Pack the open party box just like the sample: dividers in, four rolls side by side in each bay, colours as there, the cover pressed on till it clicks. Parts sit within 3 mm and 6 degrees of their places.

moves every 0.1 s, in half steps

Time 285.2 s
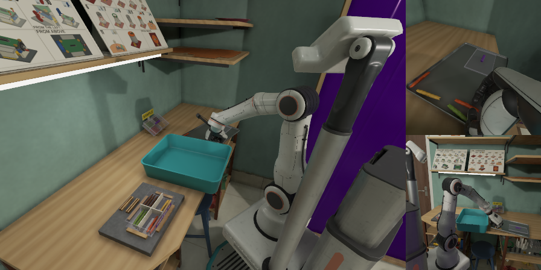C529 R512662506463592513552508585002t524549655i525584657m509562605r486557594l470556585e575550394

R502504500
hold
hold
R502498498
R502496500t500503500i500497500
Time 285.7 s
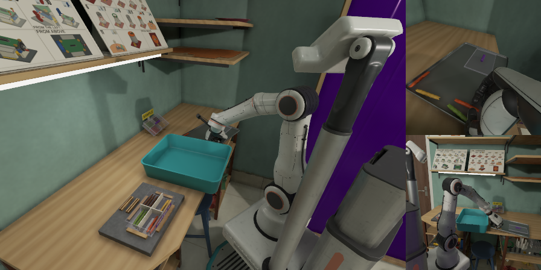C529 R512662506464592513552508585002t524549655i525584657m509562605r486557594l470556585e575550394

Rt500505500i500495500
Ri501494500
R500498498t501504500i501494500
Rt501504500i501494500
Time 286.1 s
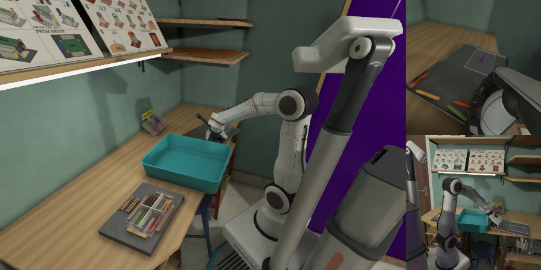C529 R512662506463592513552508585000t524554656i526578658m509562605r486557594l470556585e575550394

Rt500500499i500498499
Rt501503497i501497497m500500498r500500498l501500498
Rt501505496i501495496m500499495r500500496l501500496
Rt501506497r500500496
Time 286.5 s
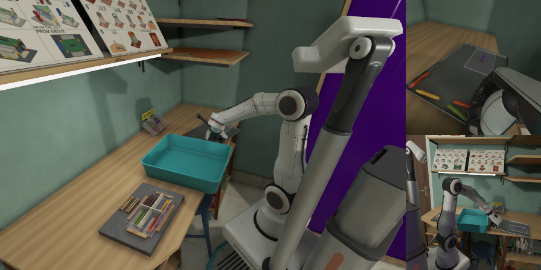C529 R512662506463592513552508585000t524554655i527577657m509561602r486557591l470556582e575550394

Rt501504498i500497498m500500495r500500496l501501496
Rt501502499i500498499m500500495r500500496l501501496
Rm500500496r500500496
Rm500501497r500501497l500501497
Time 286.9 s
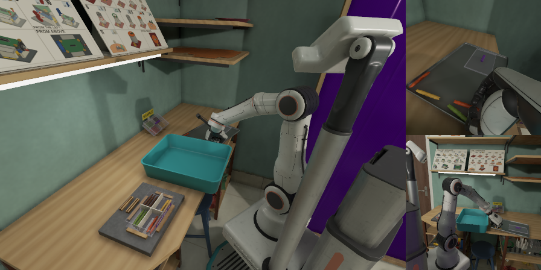C529 R512662506463592513552508585000t525553655i526578657m509561596r486557586l470557577e575550394

R502496500
R500490500r499502499
R500478498
R497462493
